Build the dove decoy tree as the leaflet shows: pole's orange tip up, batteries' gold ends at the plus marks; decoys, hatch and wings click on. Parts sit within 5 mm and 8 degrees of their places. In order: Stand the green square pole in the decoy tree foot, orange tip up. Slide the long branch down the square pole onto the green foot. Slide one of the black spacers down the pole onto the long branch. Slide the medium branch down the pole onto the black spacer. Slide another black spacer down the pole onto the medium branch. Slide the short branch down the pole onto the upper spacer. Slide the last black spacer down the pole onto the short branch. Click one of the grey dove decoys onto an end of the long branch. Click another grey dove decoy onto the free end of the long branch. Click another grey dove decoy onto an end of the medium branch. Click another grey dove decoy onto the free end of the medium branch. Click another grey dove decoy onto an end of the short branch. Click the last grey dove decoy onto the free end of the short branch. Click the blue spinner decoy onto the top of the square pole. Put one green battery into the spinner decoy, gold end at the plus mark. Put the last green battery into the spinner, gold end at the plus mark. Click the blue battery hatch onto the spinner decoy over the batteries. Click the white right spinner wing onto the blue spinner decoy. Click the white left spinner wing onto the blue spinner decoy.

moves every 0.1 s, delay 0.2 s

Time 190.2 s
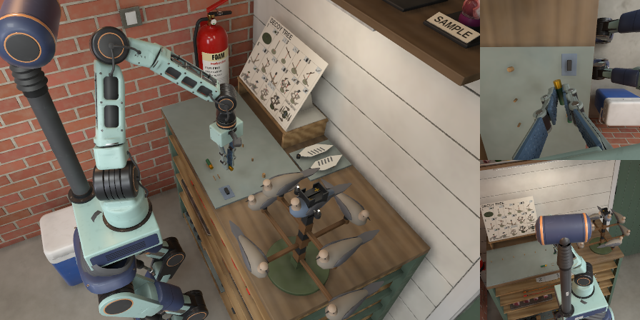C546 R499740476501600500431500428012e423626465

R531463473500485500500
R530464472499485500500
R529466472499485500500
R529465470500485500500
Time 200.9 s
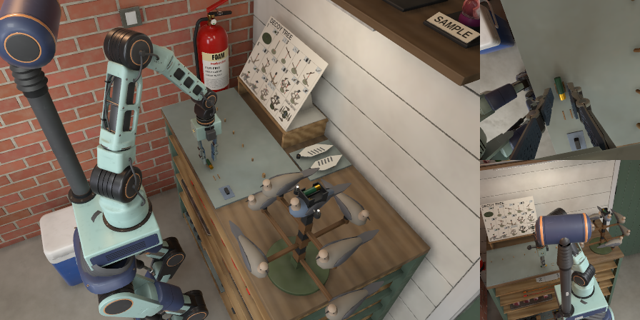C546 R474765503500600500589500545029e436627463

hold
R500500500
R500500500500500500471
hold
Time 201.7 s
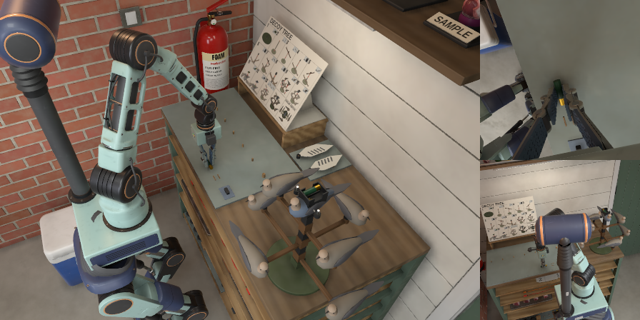C546 R474768503500600500589500545013e437628465

hold
hold
R503487499500503500500
R507473496500507500500
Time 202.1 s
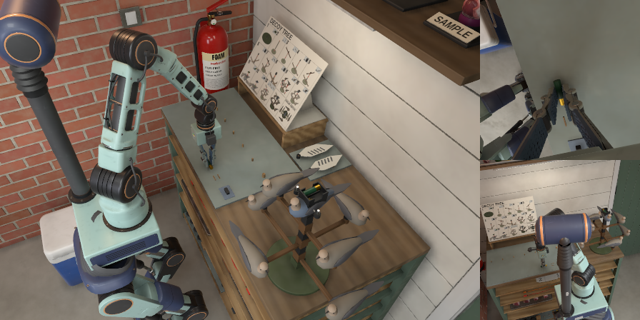C546 R474768503500600500589500545012e437628465

R515464489500510500500
R524462483500513500500
R528462480500513500500
R529463478499513500500
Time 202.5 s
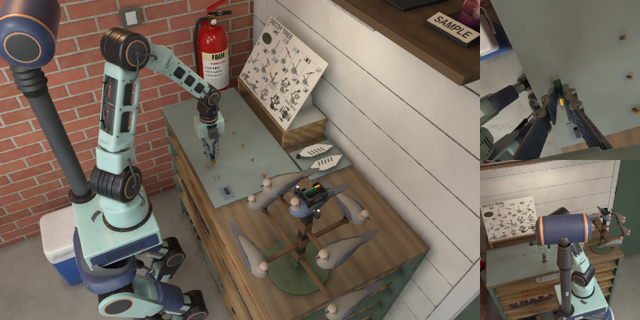C546 R481754498500600500595500531012e434623455

R530465476499512500500
R530467475499512500500
R529467474500512500500
R528468473500511500500
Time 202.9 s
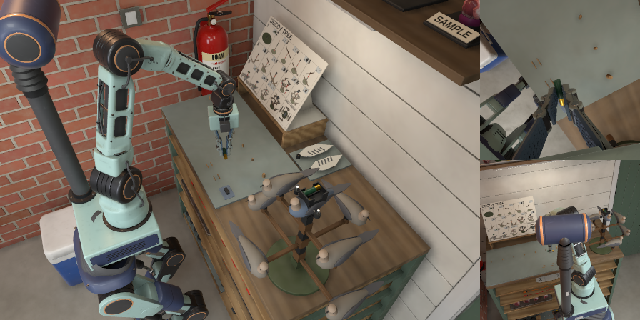C546 R494738488500600500599500512012e433619446

R529468471499511500500
R528469471499511500500
R528469471499512500500
R528469469500512500500e503500498
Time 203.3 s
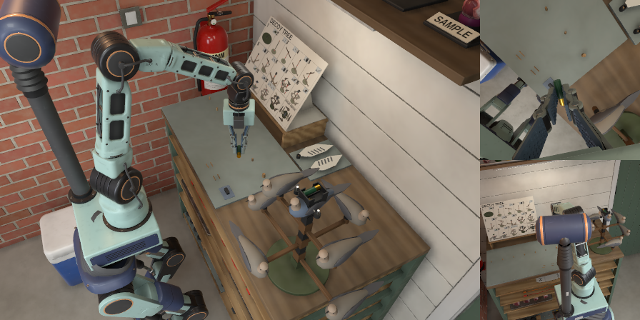C546 R506724475500600500600500495012e434618440

R527470468500511500500
R526470468499511499500
R526471466499512500500
R525471466500512500500
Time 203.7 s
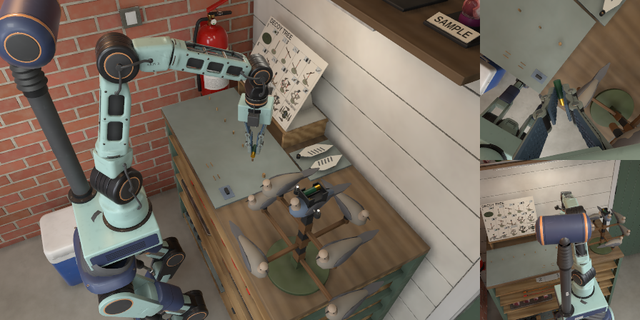C546 R518709461500600500597500477012e436618439

R526471465500512500500
R524472464499512500500
R524473464499512500500
R523472462500512499500
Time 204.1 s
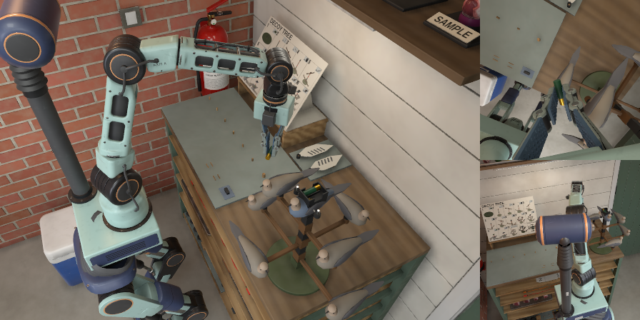C546 R529697445500600500591500459012e442620440

R522474461500512499500
R521474461499513500500
R521475460499514500500e531513499
R520477459500513500500e532515495
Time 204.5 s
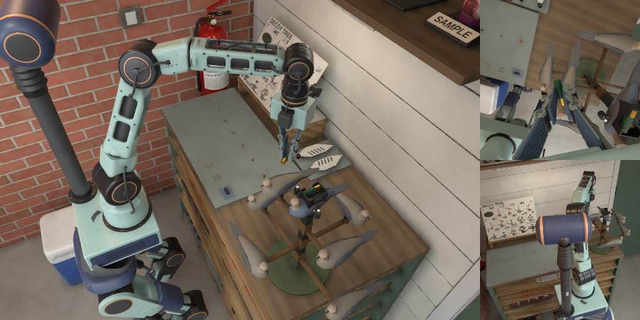C546 R540683426500600499580500440012e452624439

R519478456500514500500
R519480455500515500500
R517486457500516499500
R514493461500516499500
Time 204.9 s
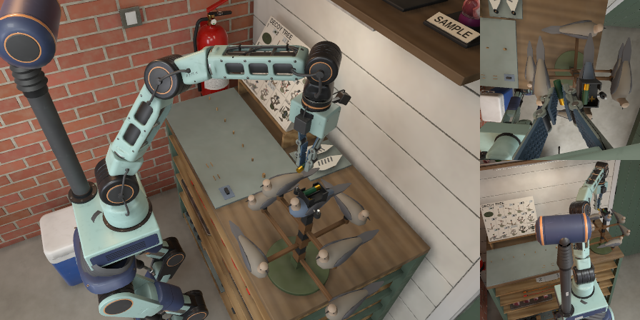C546 R547674409499600500567500426012e468631434

R509501471500514500500
R505507483499511500500
R502506494
hold
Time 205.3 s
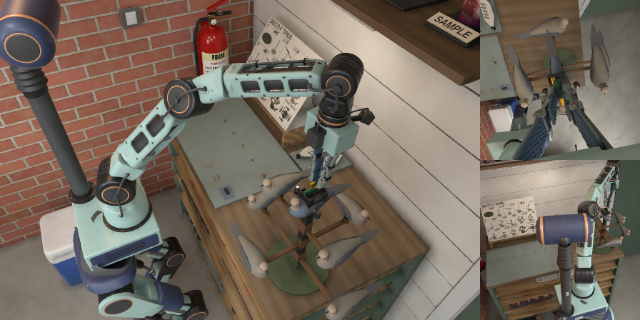C546 R551674396499600500550500414012e476636426

R500500500500500500500
hold
R500502500
R500508500
R499514500
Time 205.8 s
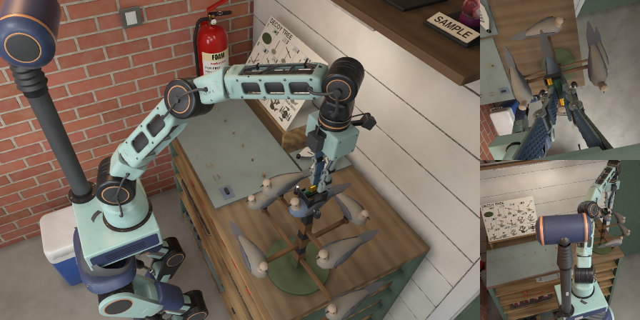C546 R551675396500600499549499413012e475636427

R499514500
R500510500500500499500
R500505500
R500501500500500500510
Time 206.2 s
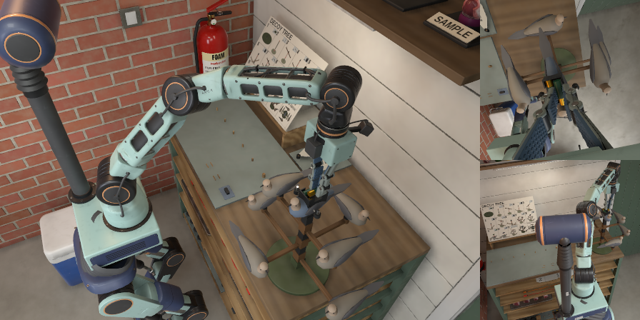C546 R551680396500600499549499413012e473635429

R500500500500500500505
hold
hold
hold
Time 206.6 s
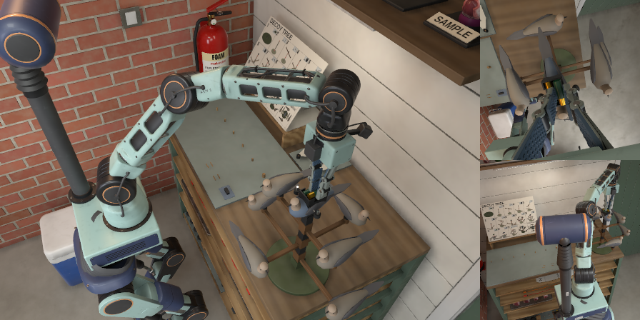C546 R551681396500600499549499413018e473634429

hold
R500496500501500499500
R500492500502500496500
R500492500504500492500
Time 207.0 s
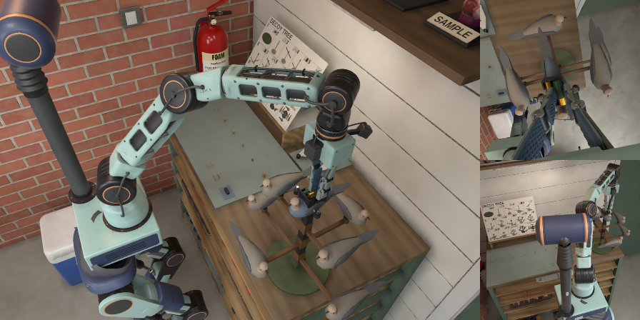C546 R551680396501600500549499413018e473634429

R500495500506500490500
R500496500507500488500
R501497501507500488500
R500497501506500490500e480489500
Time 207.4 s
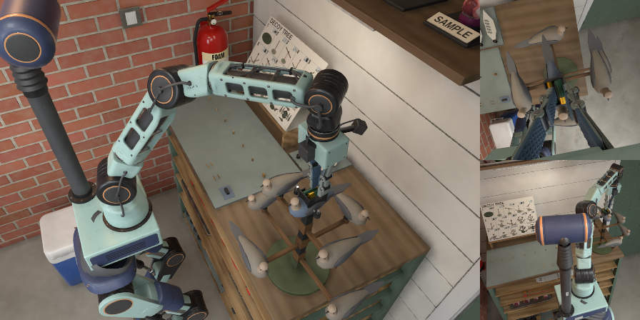C546 R551678396515598508549499413018e464628428

R501498500504500492500
R501498500502500496500
R500499500
hold
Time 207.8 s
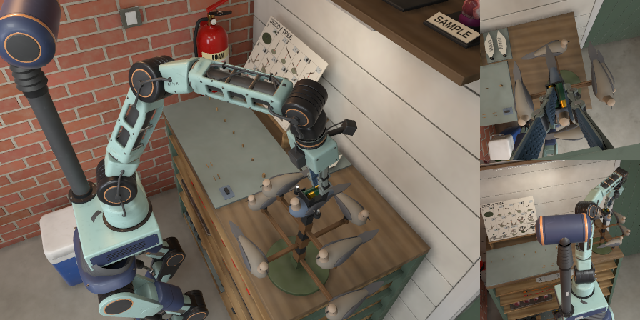C546 R551677396527595514549499413018e457624428

R500500500500500500490
hold
hold
hold
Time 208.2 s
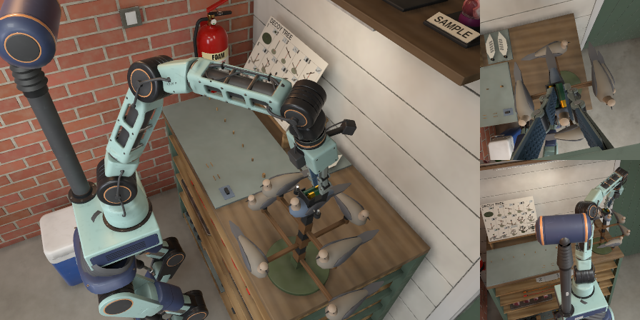C546 R552677396527595515549499413011e457624428

R500502500
R500507500
R500513500
R500515500
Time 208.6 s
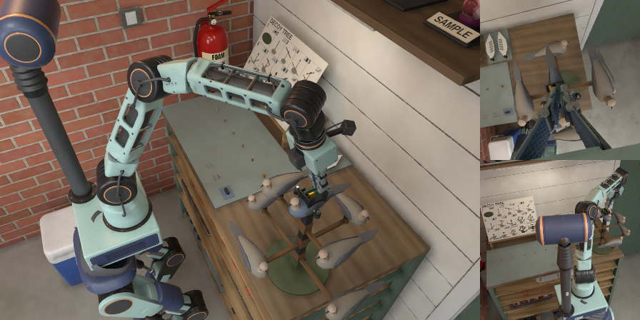C546 R552678396527595515549499413005e457624428

R500517500
R500519501
R500519501
R500519501
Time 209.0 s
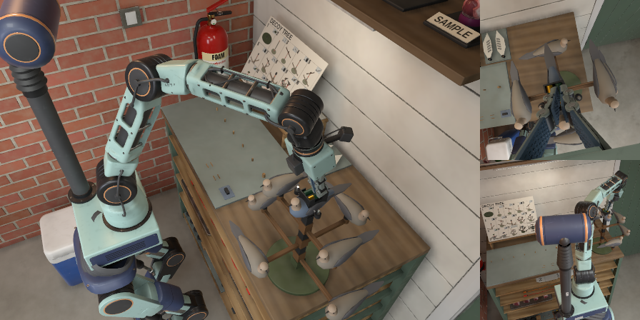C546 R551682396529595514549498413004e456624428

hold
R502519501
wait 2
R502506501
R502494501
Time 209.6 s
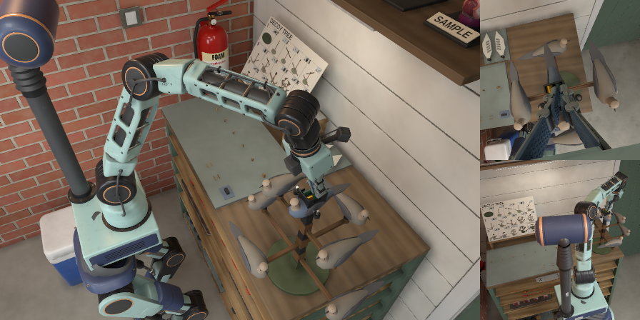C546 R551682396529595514549498413004e455624428

R502482502500502502500
R499473504500506501526
R496481512499511501500
R495492521499514502500
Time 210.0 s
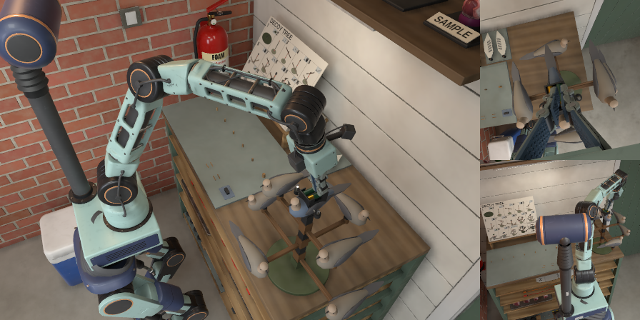C546 R552676397526596514547500412005e456624428

R492501530499517503500
R489509534499518504500e480494517
R487515535499518504500e479494515
R485519536499518504500e477494511
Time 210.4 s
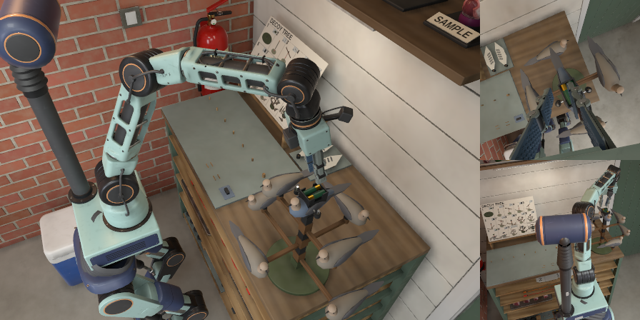C546 R548675409525597505523499403030e449622434

R481523537500518504500e477494507
R480525536501518503500
R478528535501518503500
R477530535501518504500
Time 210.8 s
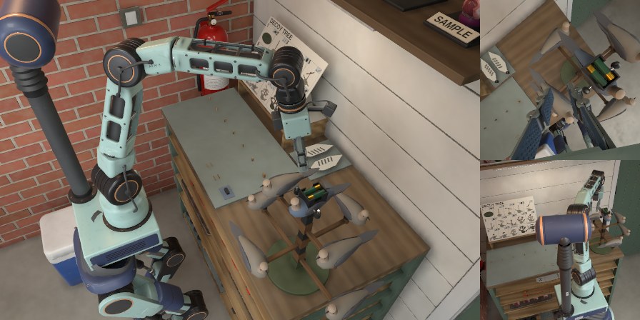C546 R541683423521598499499499400030e438619437

R476531534501518504500
R474532532501518504500
R472533531502517504500
R473533529502517503500
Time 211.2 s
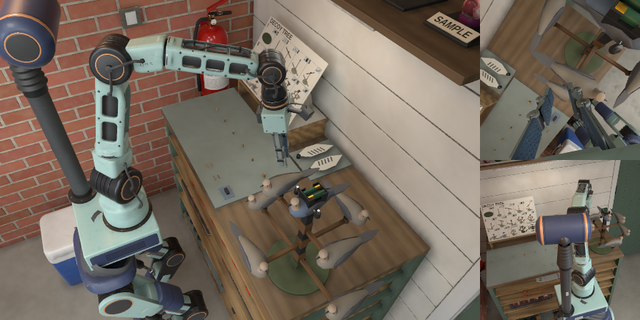C546 R530698440515599494468499405030e432617437

R472535528502517503500
R470536527502517503500
R470536524502516503500
R471536522503516503500e496501509
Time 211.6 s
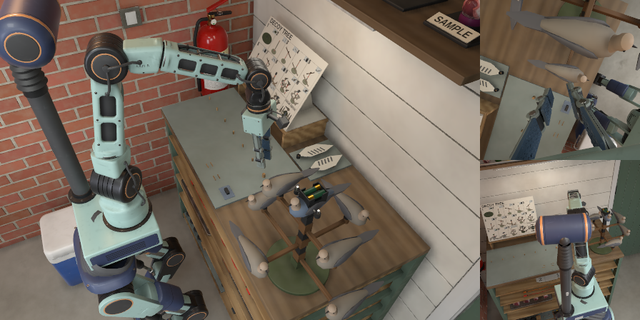C546 R519712451510599493448499415030e429617437

R471538521503516503500
R471539520502516502500
R470541517502516502500
R472542515503515502500
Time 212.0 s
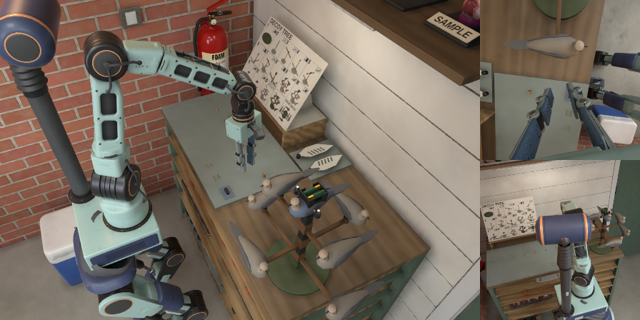C546 R506729461505600495428500430030e428618442

R476544512504515502500
R481544509503514502500
R488539505502511501500
R495529503502506500500
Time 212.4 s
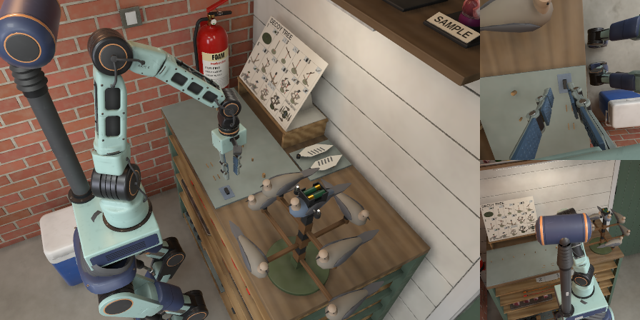C546 R494748467501600498414500449030e430621452

R498515501501502500500
R500504500
hold
hold
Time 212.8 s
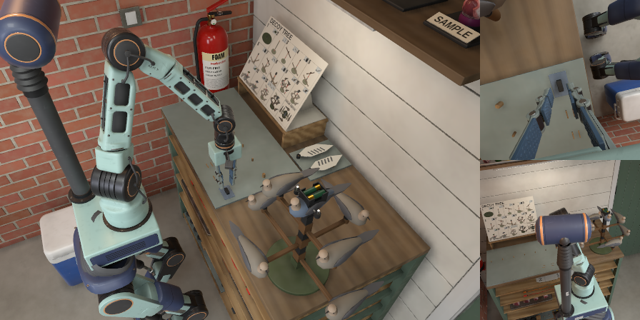C546 R492758468501600499410500456030e433623458

R500511500
R499522500
R500524500
R500519500
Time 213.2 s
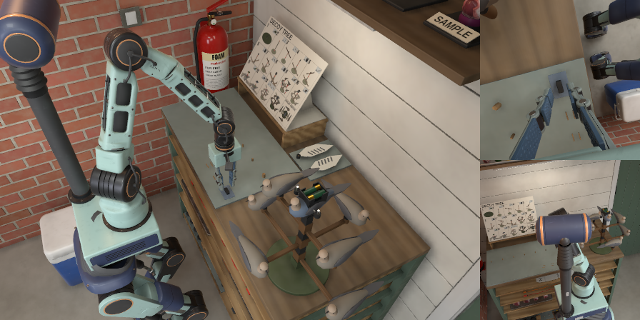C546 R492764468501600499410500456030e436625461

R500510500
R500503500
hold
hold
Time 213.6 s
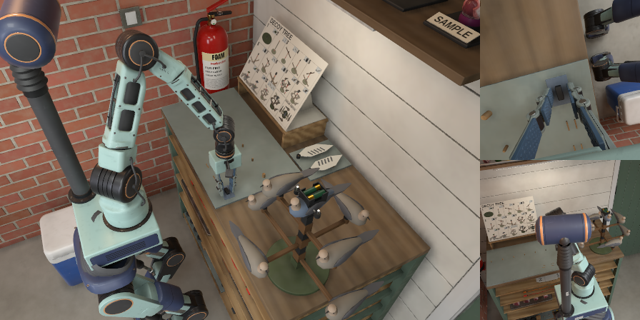C546 R492768468501600499410500456030e439628464

R500500500500500500490
R500500500500500500490
R500501500500500500471
hold
R500500500
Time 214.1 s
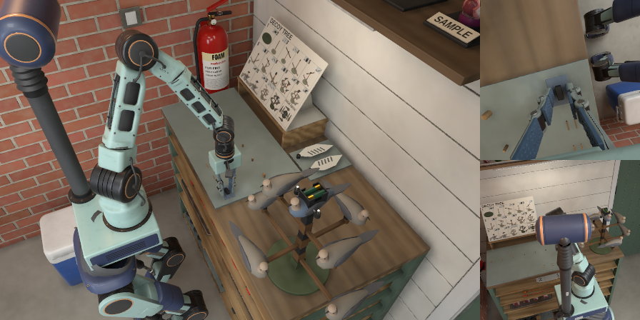C546 R492768468501600499410500456015e439628464

hold
hold
hold
R501486500500499500500
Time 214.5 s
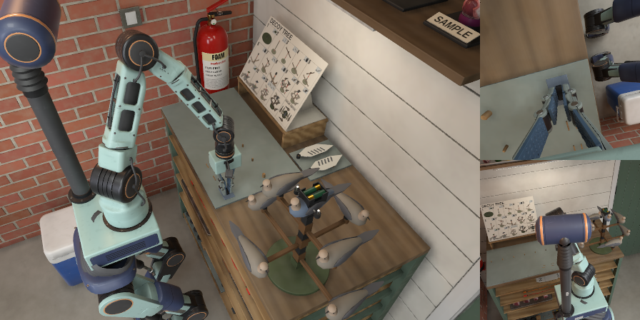C546 R492768468501600499410500456011e439628464

R503471500500497500500
R511460499500492500500
R520456498500488500500
R528455497500486501500
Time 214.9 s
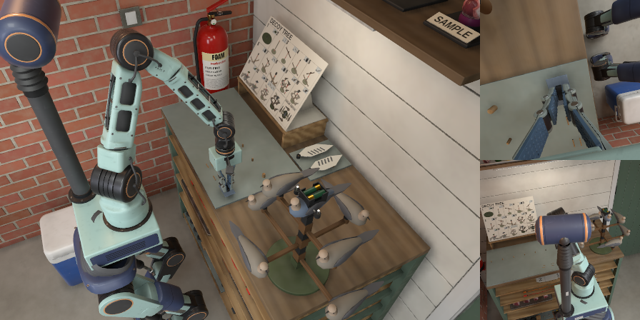C546 R493760468501600499412501452011e434623457

R532457495500485501500
R535460493499485500500
R536460490499485499500e508501499
R536461488500485500500
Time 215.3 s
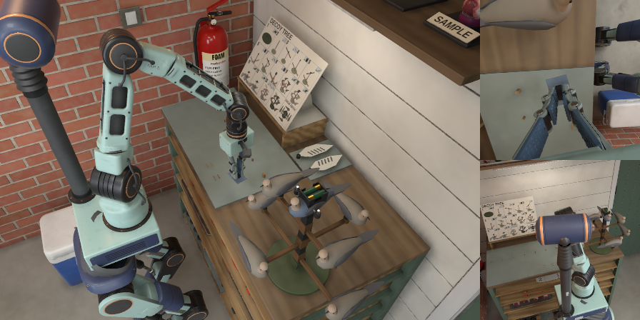C546 R505741466500600500424500435011e435621450

R535463486500485500500
R535463483500484500500
R533463481500484500500
R533463479500483500500
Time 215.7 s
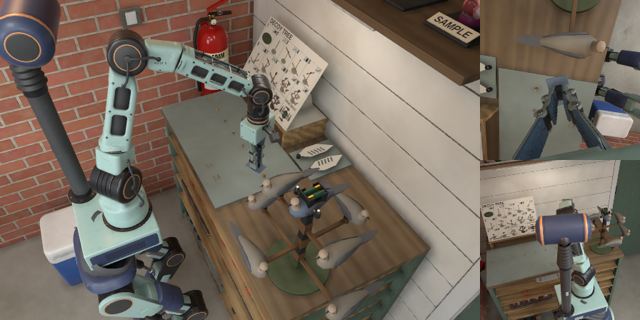C546 R521723461500600499441500419011e440622450

R531465476500484499500
R529464473500483499500
R526465471500483500500
R525466469500483500500
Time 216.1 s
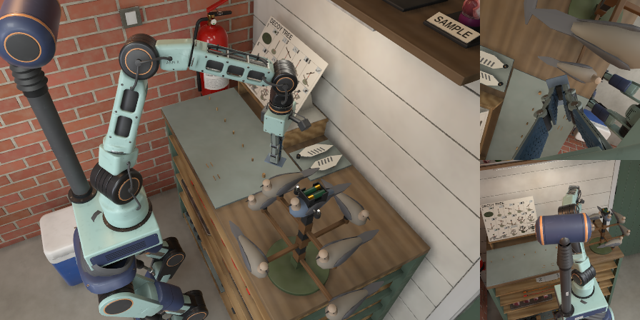C546 R536705449501600500466500406011e449624448

R523467466500483500500
R520467462500482499500
R517469460500482499500
R513471459500482500500
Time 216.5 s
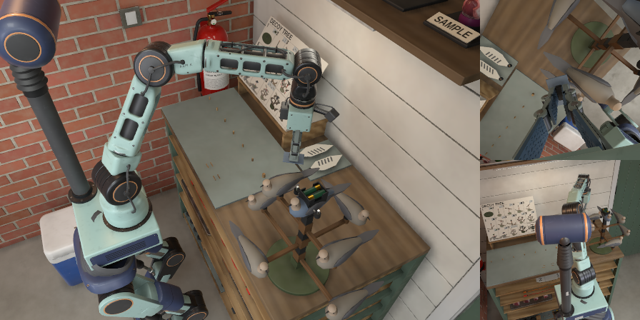C546 R545691436500600500489500401011e459627443

R510472458500482500500
R507476456499482500500
R504478455499481500500
R501484457500481500500
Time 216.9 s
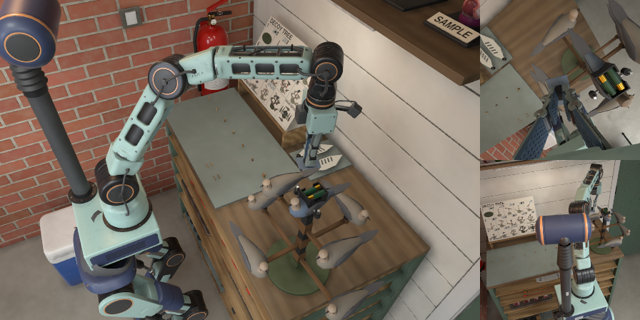C546 R550678418500600500516500401011e468631434

R499490461500482500500
R498498474500486500500
R498503486500490500500
R499503494499494500500
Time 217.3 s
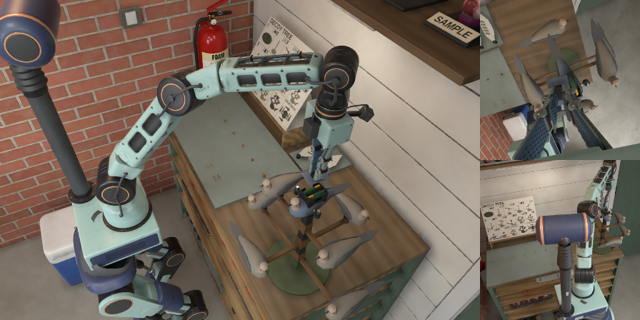C546 R551672400500600500543500410011e472634425

hold
hold
R500500500
R500501500
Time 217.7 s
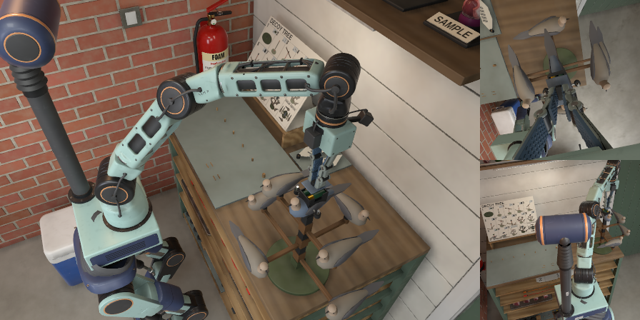C546 R550673398500600499549500413011e472633424

R500509500
R500516501499500501500e498499508
R500516501e499500508
R500513501
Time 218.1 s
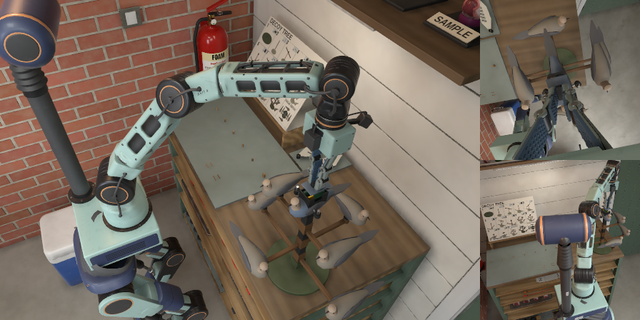C546 R550677398499600499549499413011e471633426

R499513499
R500514500
R501520500
R502524500
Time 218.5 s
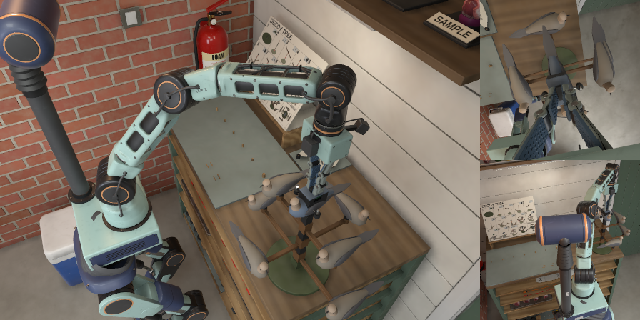C546 R549680398500600499549499413011e470632427

R502525500
R504523501
R504515501
R504507500
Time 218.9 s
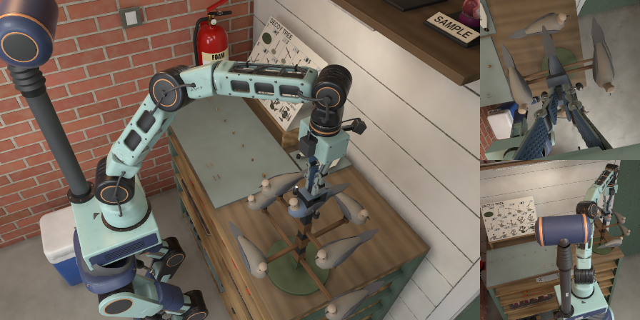C546 R549680398501600498549498413011e469631428

R503500500
R501494500
R499493500
hold
